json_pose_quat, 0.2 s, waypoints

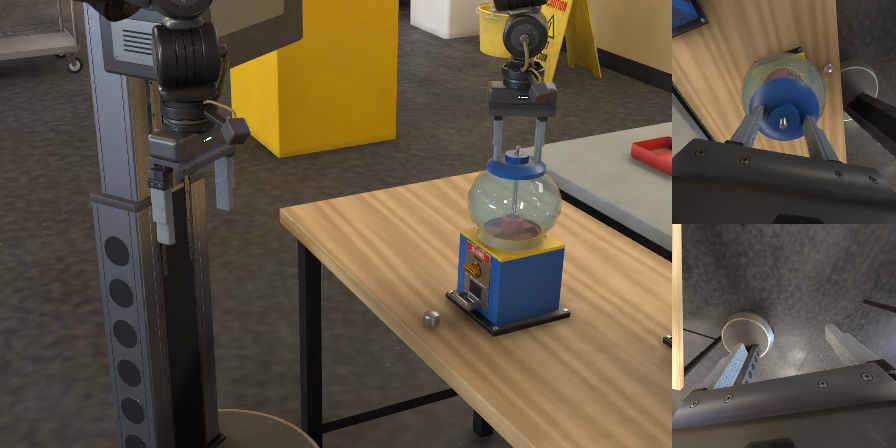R 384 -488 387, 0 0 -100, 0 -100 0, 110. L 569 156 298, 1 0 -100, -90 -44 0, 56. Camera 1130 -1421 909, -46 79 -41, 86 50 0
{"right": {"position": [0.384, -0.488, 0.387], "rotation": [0.000, 1.000, 0.000, 0.000], "gripper": 0.110}, "left": {"position": [0.569, 0.156, 0.298], "rotation": [0.000, -0.847, 0.531, -0.003], "gripper": 0.056}}

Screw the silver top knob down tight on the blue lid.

{"left": {"position": [0.569, 0.156, 0.300], "rotation": [-0.002, -0.847, 0.532, -0.002]}}
